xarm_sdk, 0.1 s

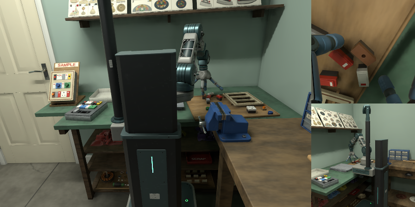R 512 -321 66, -3 -7 -100, 96 -29 -1, 84, tips 0 -52 157, 124 0 138, 0 51 157, -124 0 138. Base. Camera -894 -99 539, 92 10 -37, 8 -100 -6
arm.set_servo_cartesian([511.5, -321.0, 65.6, -179.6, 4.2, 73.3])
arm.set_gripper_position(446)
arm.move_thumb(0.0, -51.7, 157.2)
arm.move_index(124.1, 0.0, 138.0)
arm.move_middle(0.0, 51.4, 157.1)
arm.move_ring(-123.7, 0.0, 138.4)
base.move(0.0, 0.0, 0.0)

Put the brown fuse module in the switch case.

arm.set_servo_cartesian([510.8, -321.6, 47.5, -179.9, 3.8, 72.8])
arm.set_gripper_position(340)
arm.move_thumb(0.0, -39.7, 157.2)
arm.move_index(123.2, 0.0, 138.0)
arm.move_middle(0.0, 39.5, 157.1)
arm.move_ring(-123.5, 0.0, 137.6)
